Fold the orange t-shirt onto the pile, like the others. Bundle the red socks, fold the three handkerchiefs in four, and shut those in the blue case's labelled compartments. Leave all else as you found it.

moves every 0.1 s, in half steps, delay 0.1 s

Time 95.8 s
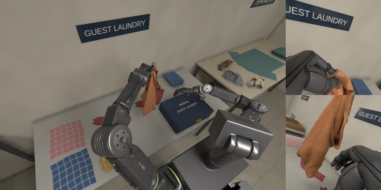C550 R575688402455588486415462537053t513507604i517572605m504572605r489572602l477574592e677658361 L520620398568557546556500417000t515460603i520452607m502459605r490462603l477460591e483596286

R469520510472546500500e482530515
R469518514471550506500e486532513
R468512519471552513500e484538512
R469506521471554522500e486538508
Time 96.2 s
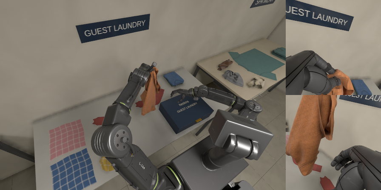C550 R570692404451585484429471565053t513507604i517572605m504572605r489572602l477574592e674663363 L520620398568557546556500417000t515460603i520452607m502459605r490462603l477460591e483596286

R473498523471552530500e488540505
R476490521472550537500e491540499
R479486520471548541500
R485482519472544544500
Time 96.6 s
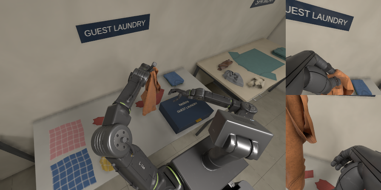C550 R564691409432572488458475587053t513507604i517572605m504572605r489572602l477574592e673670363 L520620398568557546556500417000t515460603i520452607m502459605r490462603l477460591e483596286

R492480518473540547500
R496478514475536548500e498540487
R502478513476532549500e499536486
R504478509479526548500e499532486
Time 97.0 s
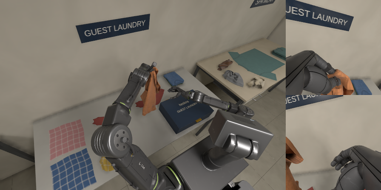C550 R563687412415552495483481597053t513507604i517572605m504572605r489572602l477574592e673675361 L520620398568557546556500417000t515460603i520452607m502459605r490462603l477460591e483596286

R508478507481522545500e500532484
R510480503481518540500e500530484
R511482502484514535500e502526485
R511486502487510530500e501522487
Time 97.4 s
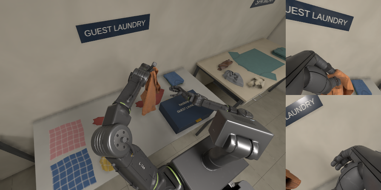C550 R564682415403524504503493600053t513507604i517572605m504572605r489572602l477574592e673681358 L520620398568557546556500417000t515460603i520452607m502459605r490462603l477460591e483596286

R509488501490508524500e499518490
R505490499492506518500e500514493
R504492498496504511500e500510496
R502496497e499506497
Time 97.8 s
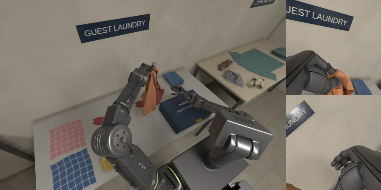C550 R565680415401511507507499600053t513507604i517572605m504572605r489572602l477574592e674683356 L520620398568557546556500417000t515460603i520452607m502459605r490462603l477460591e483596286

Re497502501
hold
R500498496500500500500
hold
